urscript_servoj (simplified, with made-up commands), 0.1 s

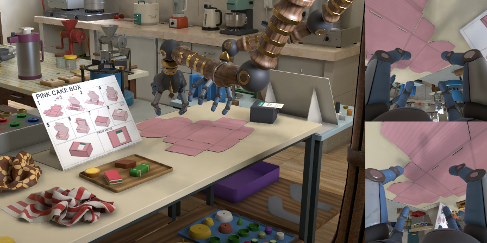R joints 32 50 -79 54 76 -61 -92, 799 -141 96, 9 45 -89, -29 87 41, 155, tips 0 -87 179, 88 0 179, 0 88 179, -88 0 179. L joints 0 22 -5 80 19 -79 -83, 796 114 151, 34 -32 -89, 3 94 -33, 110, tips 0 65 179, 65 0 179, 0 -65 179, -65 0 179. Torso joints 588. Base. Camera -707 1674 734, 65 -71 -29, -74 -68 0
right: servoj([0.5658, 0.8664, -1.3760, 0.9473, 1.3312, -1.0607, -1.6078])
right: rq_move(52)
right: set_thumb([0.000, -0.087, 0.179])
right: set_index([0.088, 0.000, 0.179])
right: set_middle([0.000, 0.088, 0.179])
right: set_ring([-0.088, 0.000, 0.179])
left: servoj([-0.0012, 0.3768, -0.0814, 1.3897, 0.3311, -1.3794, -1.4552])
left: rq_move(111)
left: set_thumb([0.000, 0.065, 0.179])
left: set_index([0.065, 0.000, 0.179])
left: set_middle([0.000, -0.065, 0.179])
left: set_ring([-0.065, 0.000, 0.179])
set_torso([0.588])
set_base([0.000, 0.000, 0.0000])

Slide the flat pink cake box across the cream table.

right: servoj([0.5663, 0.8666, -1.3763, 0.9490, 1.3306, -1.0613, -1.6064])
right: rq_move(51)
right: set_thumb([0.000, -0.088, 0.179])
right: set_middle([0.000, 0.087, 0.178])
left: servoj([0.1043, 0.3754, -0.2197, 1.3935, 0.3759, -1.3621, -1.4045])
left: rq_move(112)
left: set_middle([0.000, -0.064, 0.179])
left: set_ring([-0.064, 0.000, 0.179])
set_base([0.000, 0.000, 0.0002])
